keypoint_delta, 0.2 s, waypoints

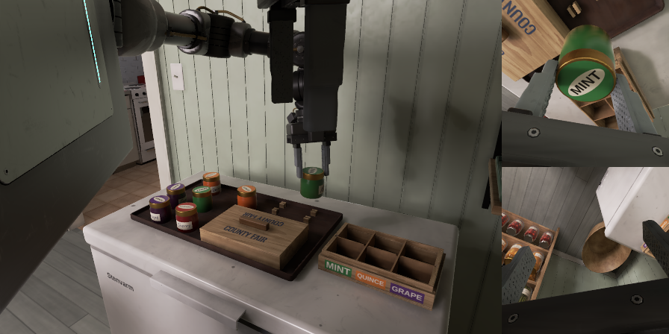R 36 41 269, 0 100 0, -11 0 99, 110. L 140 291 745, 3 98 -21, 99 0 16, 54. Camera 459, -1 34 94, 100 4 0

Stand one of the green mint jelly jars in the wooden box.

R500500499500500501500500501 L544501453491500499511501502
